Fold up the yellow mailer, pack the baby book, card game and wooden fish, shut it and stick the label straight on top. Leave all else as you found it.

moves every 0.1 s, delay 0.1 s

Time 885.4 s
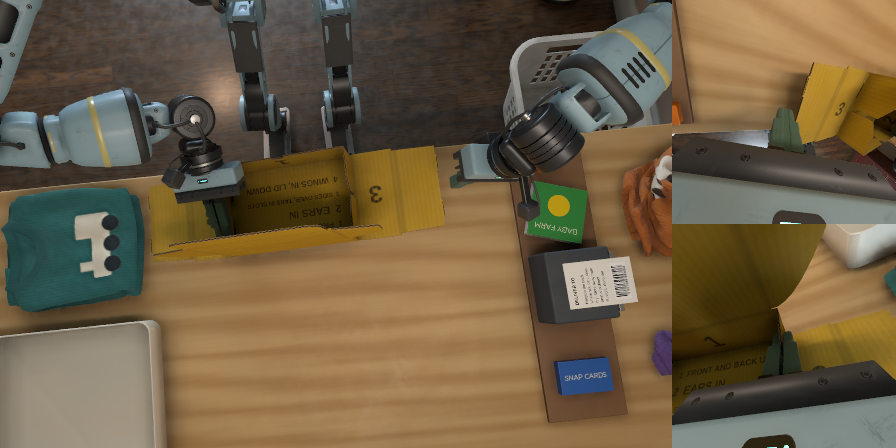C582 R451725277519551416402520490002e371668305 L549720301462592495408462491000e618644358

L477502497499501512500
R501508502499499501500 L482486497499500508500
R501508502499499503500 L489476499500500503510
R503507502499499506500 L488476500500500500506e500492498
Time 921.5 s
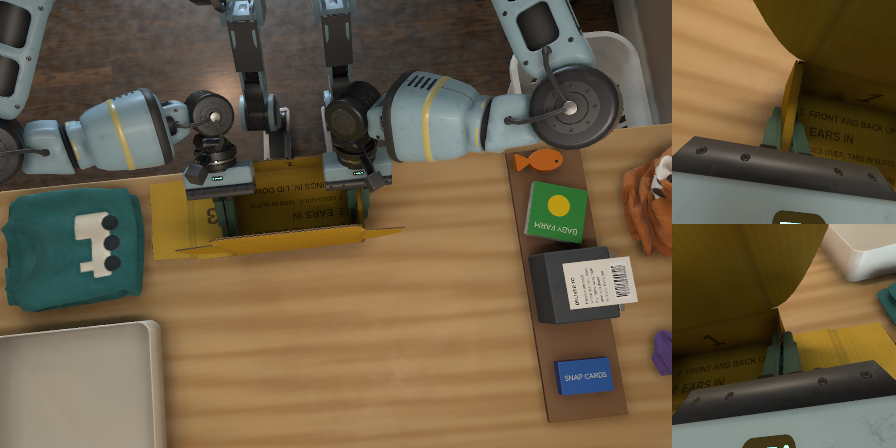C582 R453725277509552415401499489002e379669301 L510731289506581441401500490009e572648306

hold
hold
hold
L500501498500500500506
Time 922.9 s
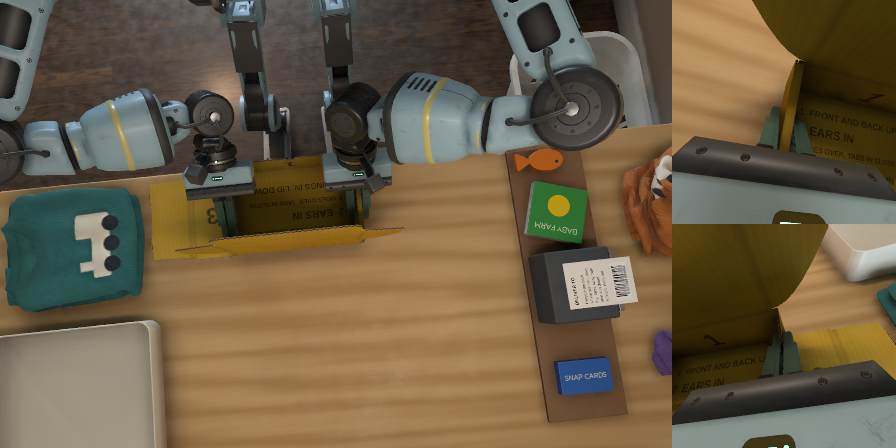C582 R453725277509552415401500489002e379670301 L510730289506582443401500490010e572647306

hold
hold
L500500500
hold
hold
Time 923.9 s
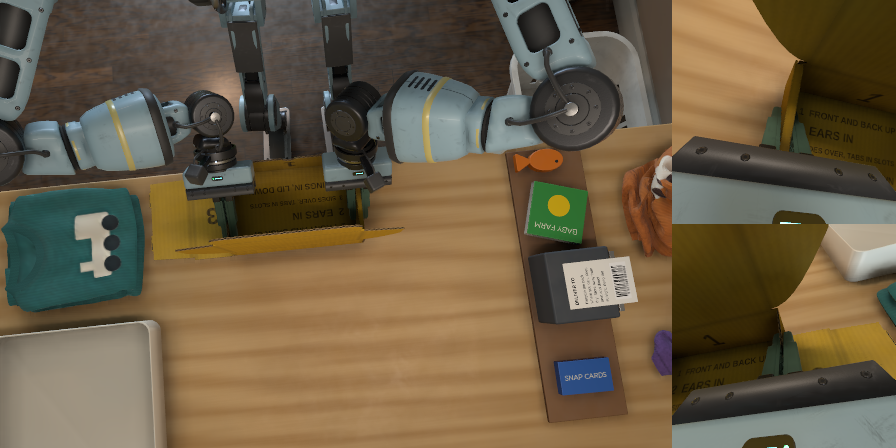C582 R453725277509552415401499489002e379669301 L510731289506581442401500490010e572648306

L500512499
L500514499
hold
hold
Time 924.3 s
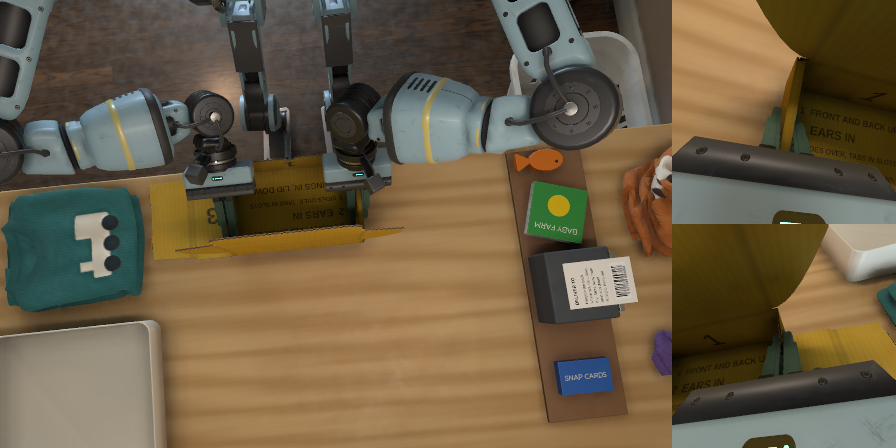C582 R453725277509552415401499489002e379669301 L510732289506582443401500490010e572649306

L500512498
hold
hold
R499507500499500502510 L500507498
R499507500499500502507 L500502498
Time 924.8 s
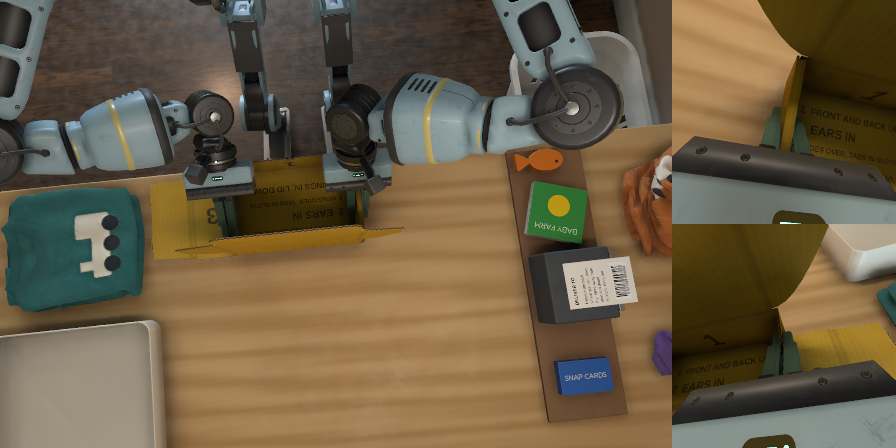C582 R453725277509552415401499489002e379670301 L510732290505583444401500490010e572648307

L500497498
R499506499 L500494497
R499505497 L500495498
R500505496
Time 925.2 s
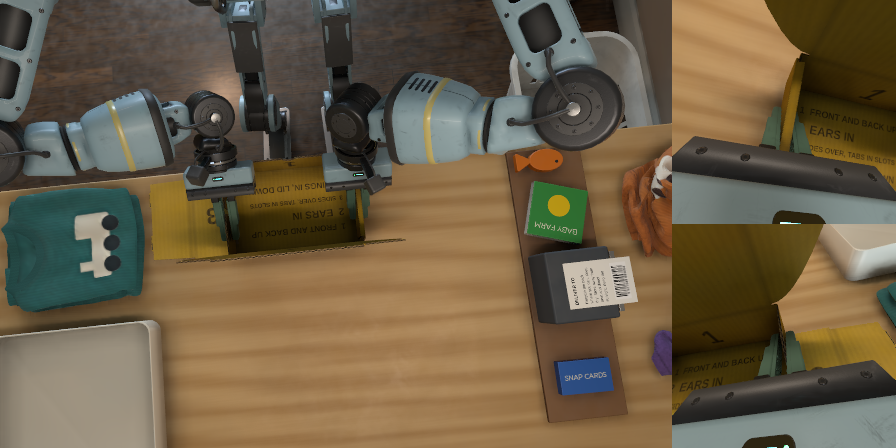C582 R453725277509553416401498488008e379669301 L510731289506582443401500490010e572648306

hold
L500500499
R500501499500500500500 L500500499500500500500
hold
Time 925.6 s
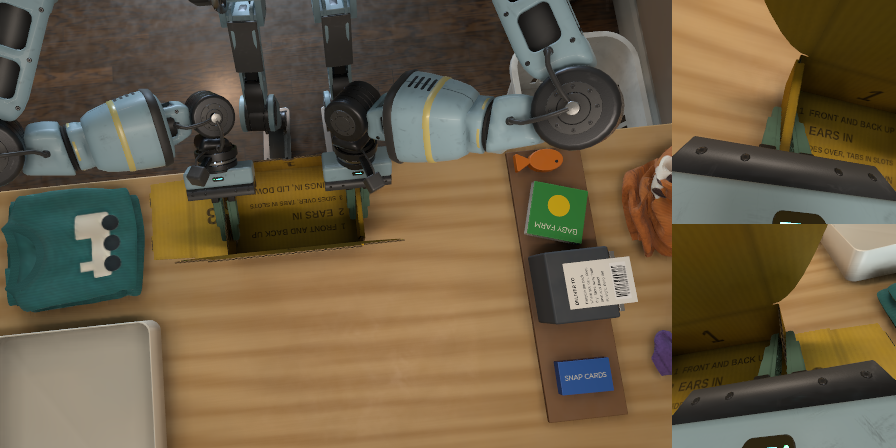C582 R453725277509554416401498488008e380669301 L510730289506581442401500490010e572648306

hold
hold
hold
R501501498498500499500 L500501501
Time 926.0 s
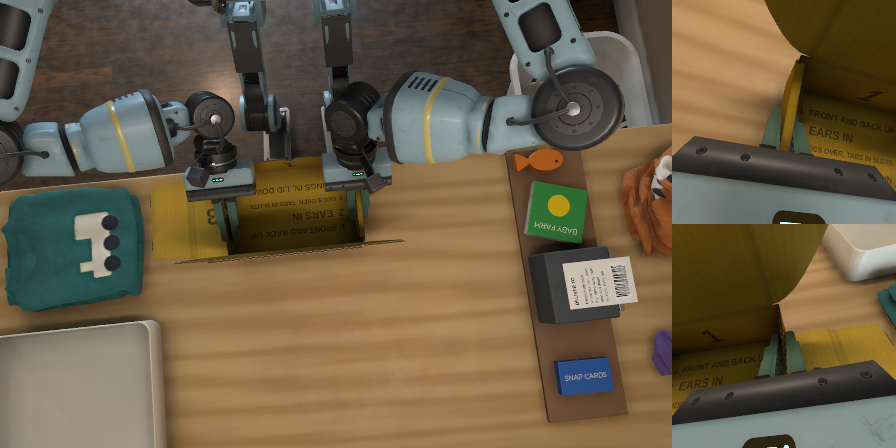C582 R453725277509554416401498488008e380669301 L510730289506582442401500490010e572648306

R501500497497500498500 L500501501499500500500
hold
hold
hold
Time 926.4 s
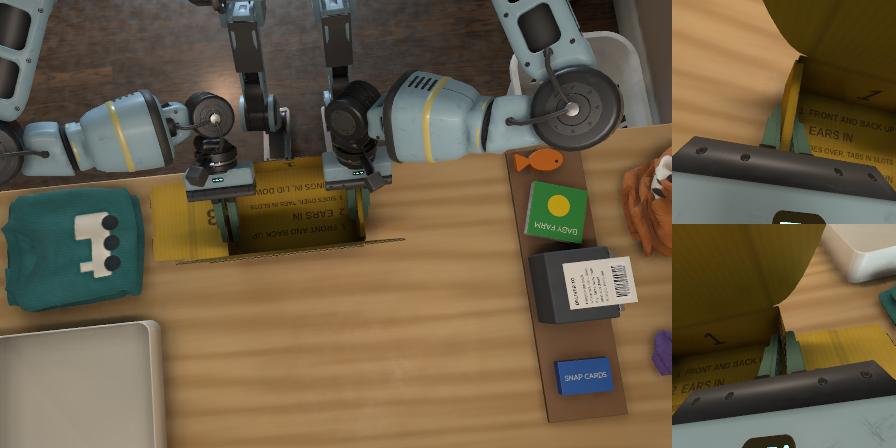C582 R454725277510552415401499488008e379669301 L510730289506581442401500490010e572648306

hold
hold
L499501501
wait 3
R500502499499501500497
hold
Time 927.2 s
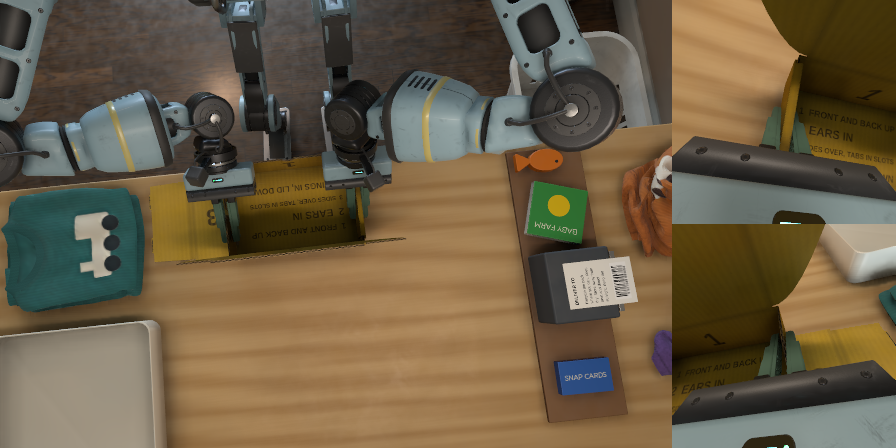C582 R454725276510552415401499488007e379670301 L510730289506581442401500490010e572648306

R500502499
hold
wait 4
R500503499501500500500
R500505499502500500500
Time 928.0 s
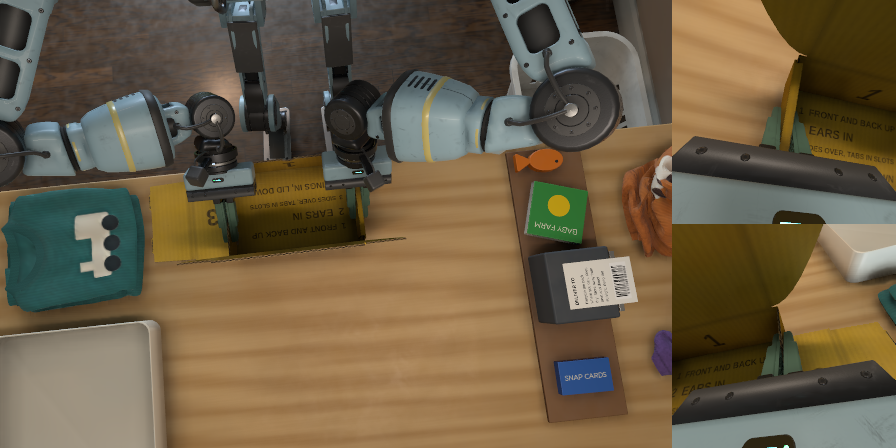C582 R454725276509552415401500489003e379670301 L510730290506581442401500490010e572648306

R500507500504500500500
R500509501505500501500
R500509501505500501500
R500508500
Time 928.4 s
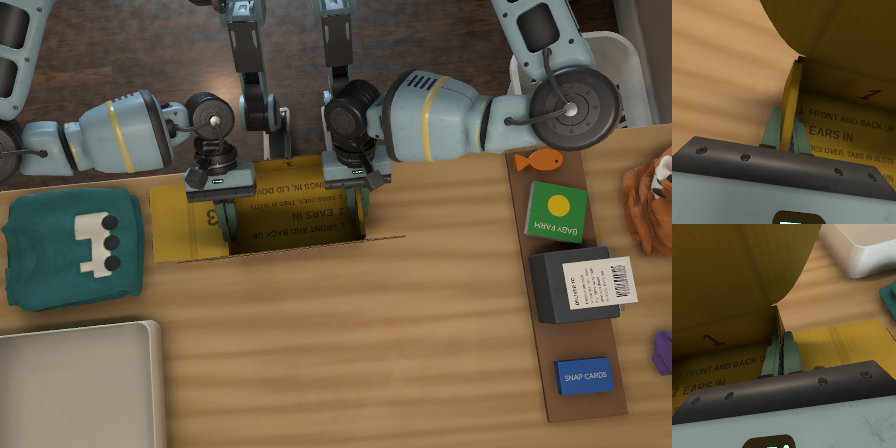C582 R454726277509556418401501490003e379669301 L510731290506581442401500490010e572648306

hold
hold
R500511501506500501500
R500515502511500501500e500496499
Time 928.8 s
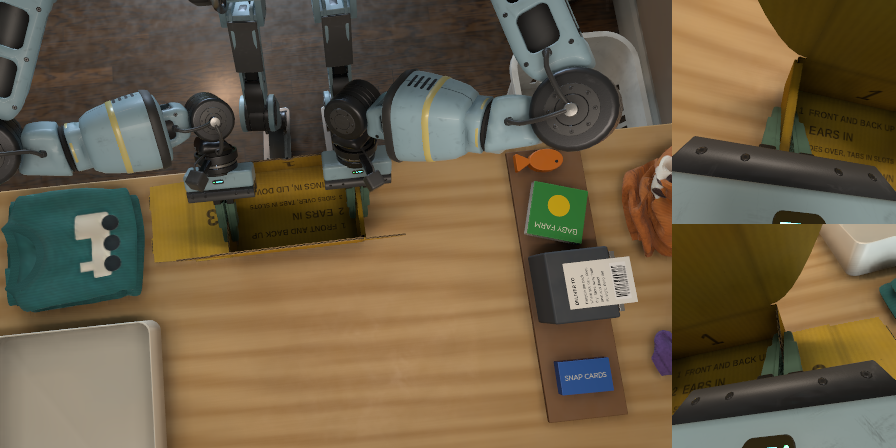C582 R454726277508559419400500490003e379669301 L510730290506581442401500490010e572648306

R500517503512499502500
R500517504512499502500
R500514503
hold
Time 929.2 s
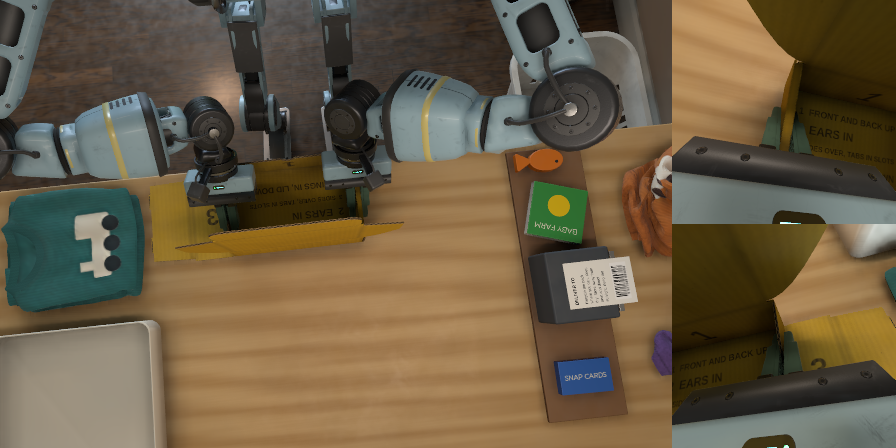C582 R453729278507569428400500490003e378667301 L510731290506581442401500490010e572648306

hold
hold
hold
hold
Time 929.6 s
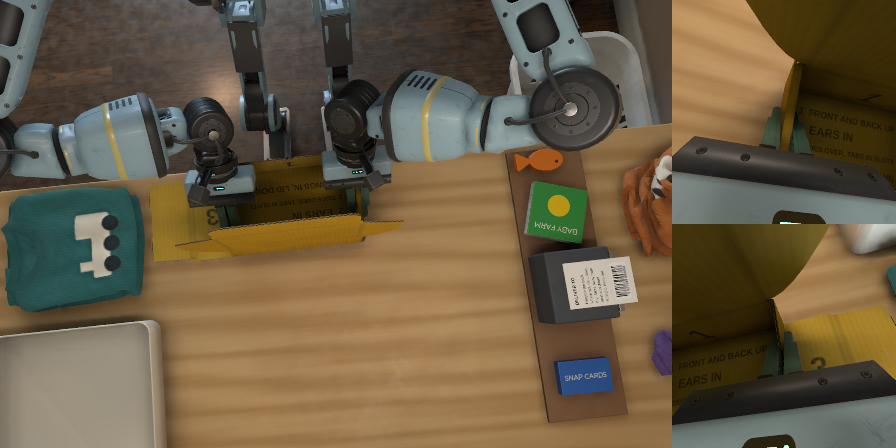C582 R453730278507570429400500490003e378667301 L510730290506581442401500490010e572648306

L500503499
L500506499
L500508499
L500511499
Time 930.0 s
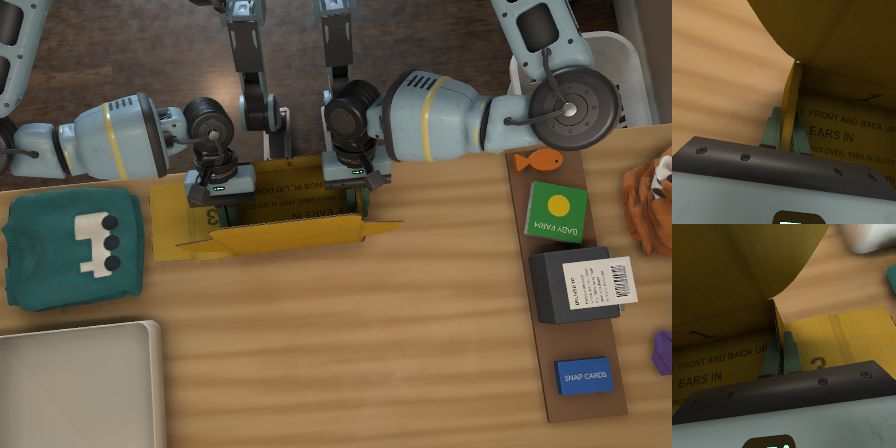C582 R453730278507570429400500490003e378667301 L510731290506581441401500489010e572649306

L500513499
L500515499500500500500
L500515499
hold
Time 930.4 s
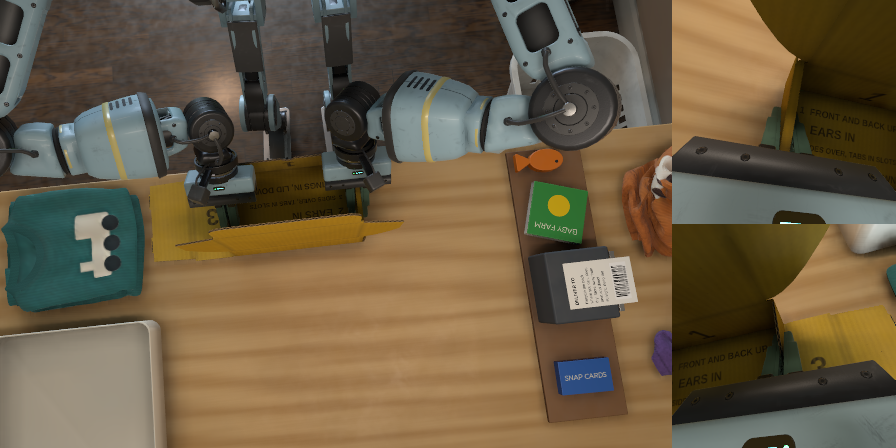C582 R453730278507570429400500490003e378667301 L510732290506582443401500489011e572649307

hold
hold
L500509498498500499497
L501505498
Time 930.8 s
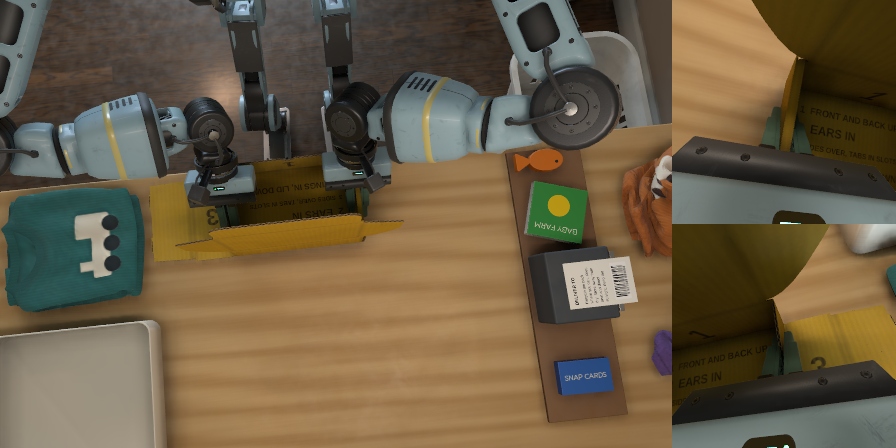C582 R453730278507570429400500490003e378667301 L510732290506582444401500489009e572649307

L500501498
L500497498
hold
hold
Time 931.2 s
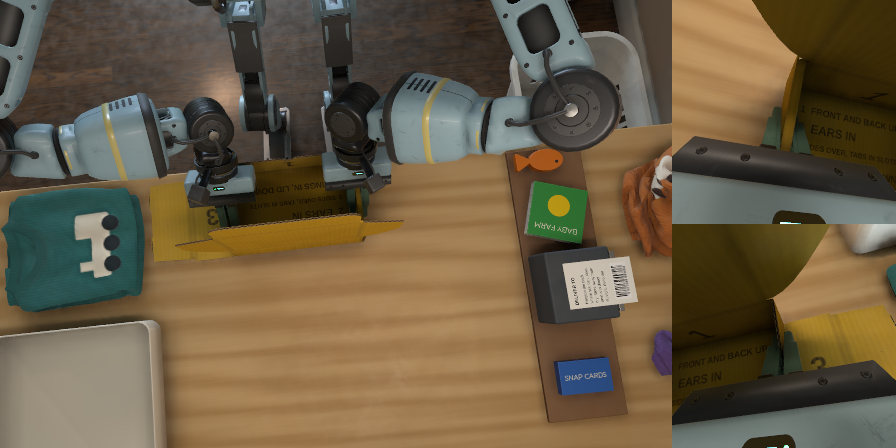C582 R453730278507570429400500490003e378667301 L510732290507583444401500489009e572649307

L501501498
L501504498
L501507498
L502508498
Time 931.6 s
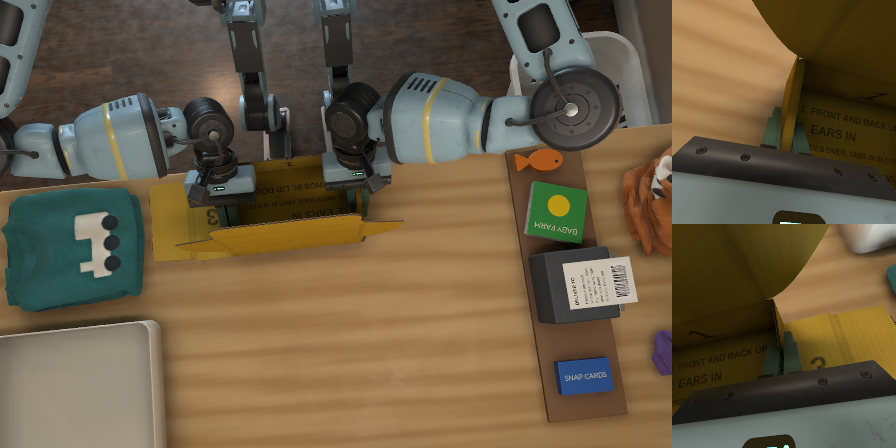C582 R453730278507570429400500490003e378667301 L510732290506583444401500489009e572649307

L502511498
L502514498
R500508500500499500500
L503515498
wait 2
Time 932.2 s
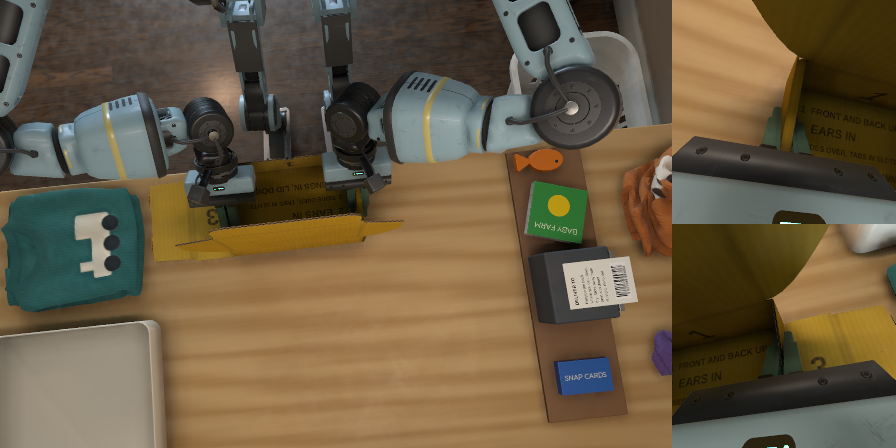C582 R453730278507570429400500490002e378667301 L510732290506583444401500489009e573649307

L500501498500500500500
hold
hold
hold
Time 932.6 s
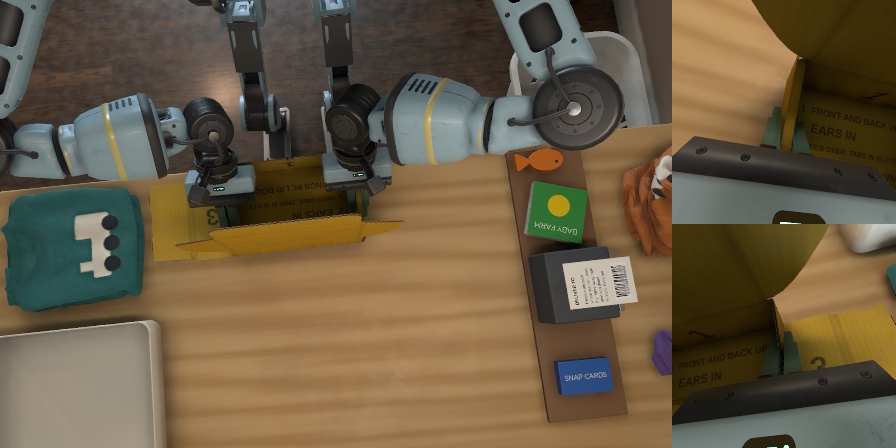C582 R453730278507570429400500490003e378667301 L510732290506584446401500489009e573649307

L500500499500500500500
hold
hold
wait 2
L500501499499500500504
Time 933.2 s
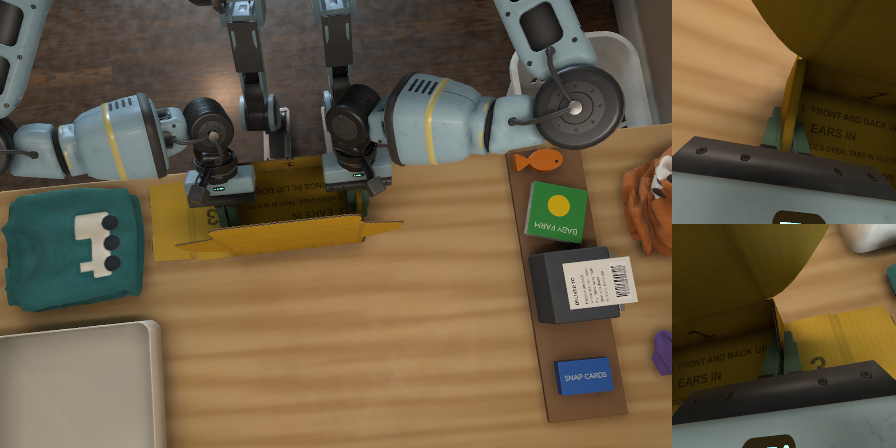C582 R453730278507570429400500490002e378667301 L510732290506584447401500489009e573648307

hold
hold
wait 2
L500502500500500500497
hold
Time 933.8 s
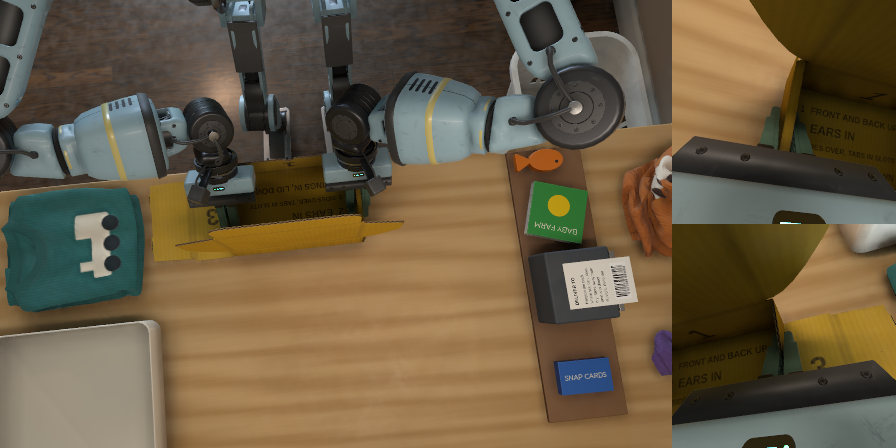C582 R453730278507570429400500490002e378667301 L510732290505584446401500489013e573648307

hold
hold
L502508500
R500507500 L503513500
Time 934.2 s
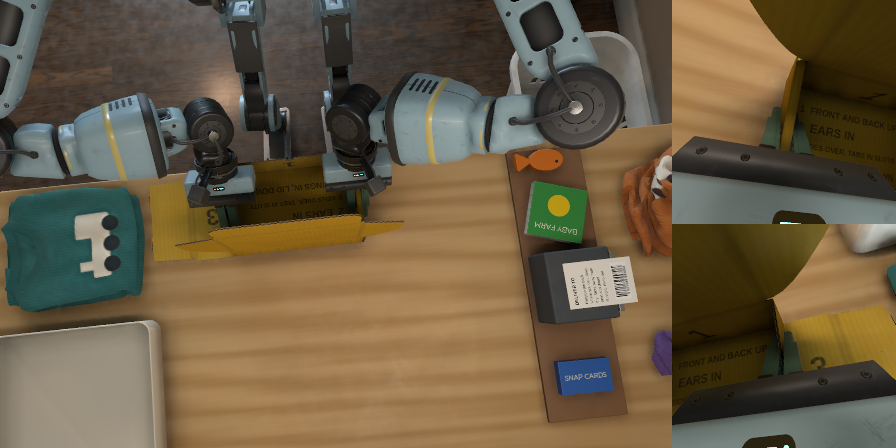C582 R453730278507570429400500490002e378667301 L510732290505584446401499489011e573649307

L504514500
hold
hold
L503511499499500499500
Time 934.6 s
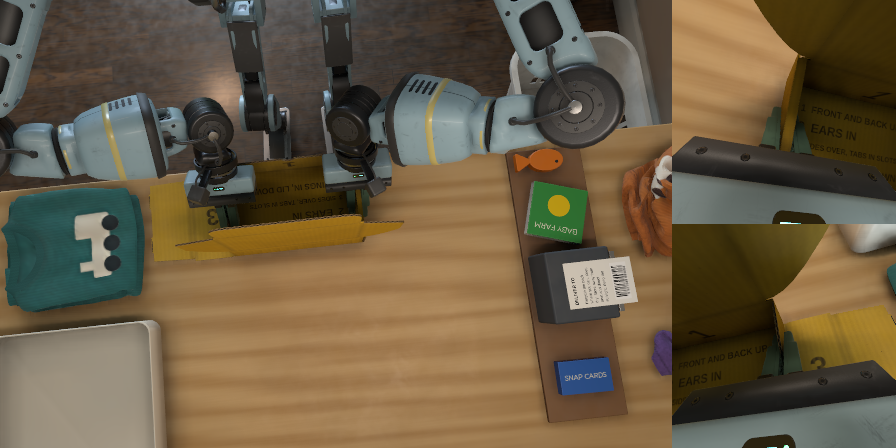C582 R453730278507570429400500490002e378667301 L510733290505585447401499489010e573649307

hold
hold
hold
R500505500 L503505498496500499500
R500503500 L502500497494500499500
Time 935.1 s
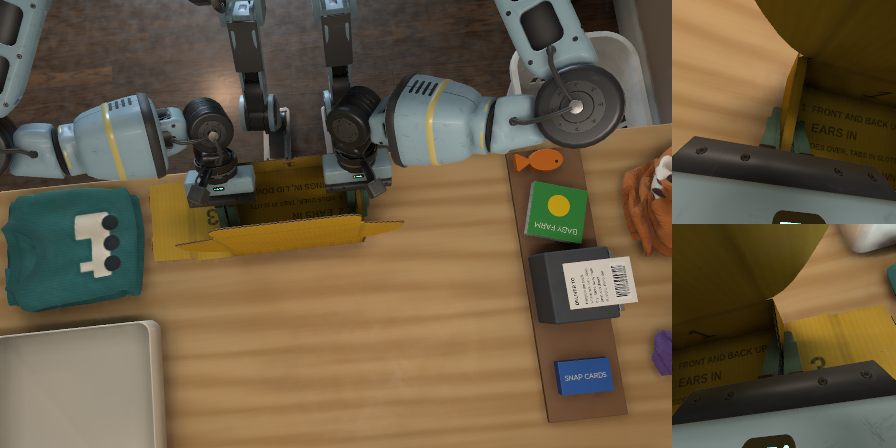C582 R453730278507570429401500490002e378667301 L510733290505585448401499489010e574649307

R500502500 L501496497493500499500
R501500500499499500500 L501494498493500499500
L501495499495500499500
R500500500 L500498499
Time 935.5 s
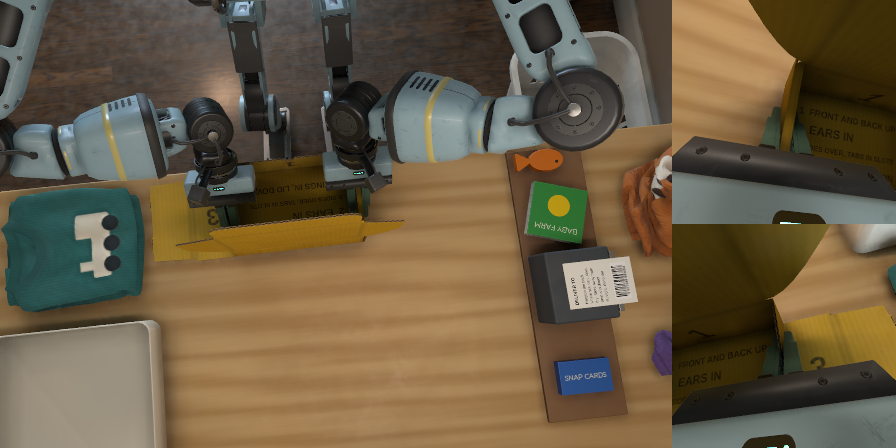C582 R454729278508570429401500489003e378667301 L510731290506581442401500489010e573649307

hold
hold
R500500500
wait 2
R500500500500500501500
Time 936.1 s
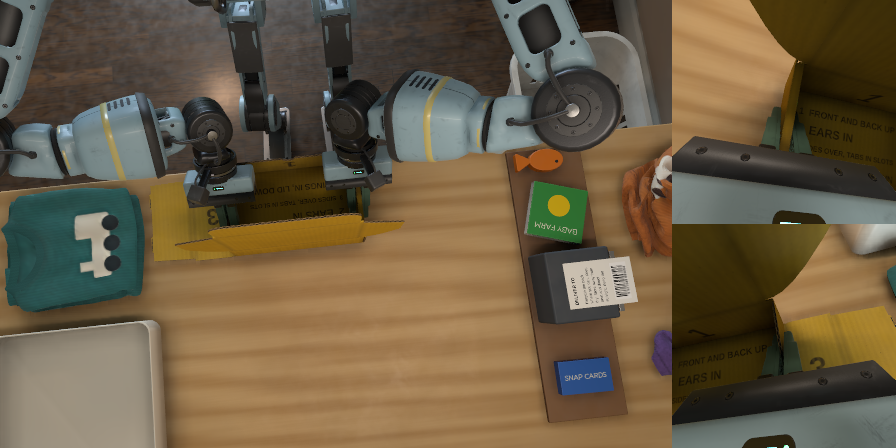C582 R453729278508570429401500489002e378667301 L510730289506581441401500489010e573649307

R500499500501500501500
R500500500501500500500
hold
hold
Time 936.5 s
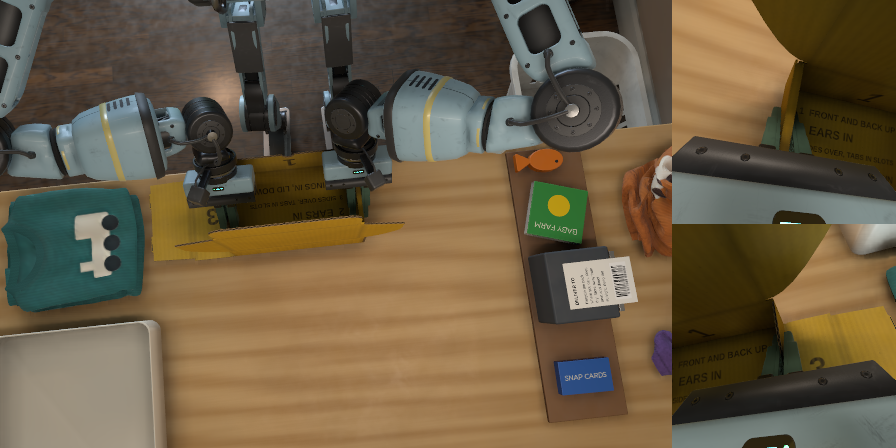C582 R453729278508571430401500489003e377666301 L510730289506581441401500489010e573649307

L500501500500500500497
L500500500500500500505
L500500500500500500507
hold
L500502500
L500505500
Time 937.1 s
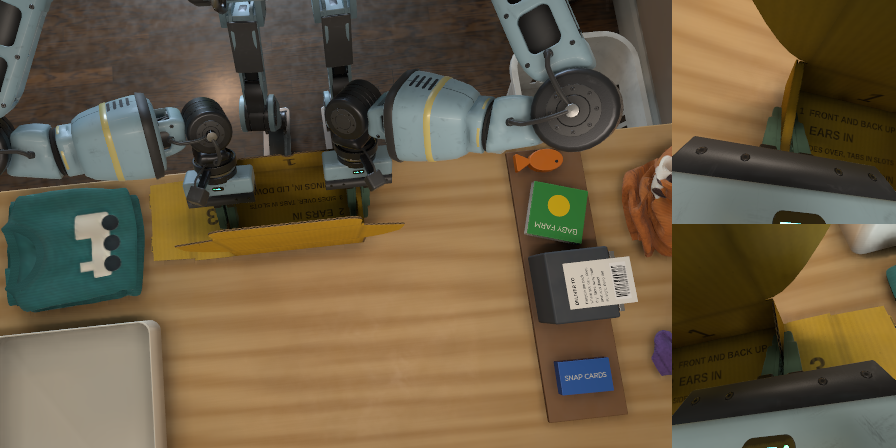C582 R453729278507571430401500489002e377666301 L510730289506581441401500489009e573649307

L501507500
L501510500
R501499499499499500500 L502512501
L502514501
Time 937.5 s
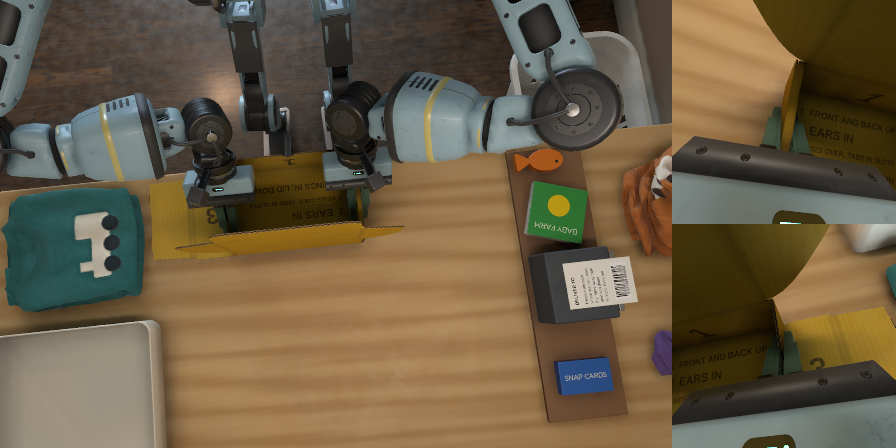C582 R453729278507572431401500489003e377666301 L510731289506581441401500490009e573649307

L502515501
hold
hold
R500496506504500500519
